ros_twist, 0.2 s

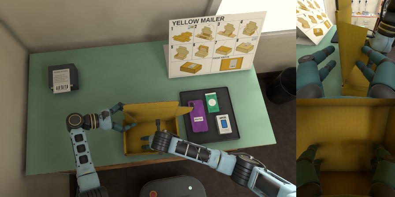R 387 78 17, 15 -1 -99, -8 -100 0, 112, tips 18 -66 131, 19 66 131, -19 66 131, -19 -66 131. L 491 180 134, 4 -97 -26, -100 -4 0, 54, tips 19 40 131, 19 -30 131, -19 -30 131, -19 32 131. Base. Camera 237 163 1104, 31 -7 -95, -17 -99 1

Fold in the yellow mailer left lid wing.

right_twist: {linear: {x: 0.000, y: 0.000, z: 0.000}, angular: {x: 0.00, y: 0.00, z: 0.00}}
right_gripper: {position: 0.112}
right_thumb: {thumb_x: 0.000, thumb_y: 0.000, thumb_z: 0.000}
right_index: {index_x: 0.000, index_y: 0.000, index_z: 0.000}
right_middle: {middle_x: 0.000, middle_y: 0.000, middle_z: 0.000}
right_ring: {ring_x: 0.000, ring_y: 0.000, ring_z: -0.008}
left_twist: {linear: {x: 0.000, y: 0.000, z: 0.000}, angular: {x: 0.00, y: 0.00, z: 0.00}}
left_gripper: {position: 0.041}
left_thumb: {thumb_x: 0.000, thumb_y: 0.023, thumb_z: 0.000}
left_index: {index_x: 0.000, index_y: 0.043, index_z: -0.011}
left_middle: {middle_x: 0.000, middle_y: 0.052, middle_z: -0.010}
left_ring: {ring_x: 0.000, ring_y: -0.052, ring_z: -0.006}
cmd_vel: {linear: {x: 0.000, y: 0.000}, angular: {z: 0.00}}
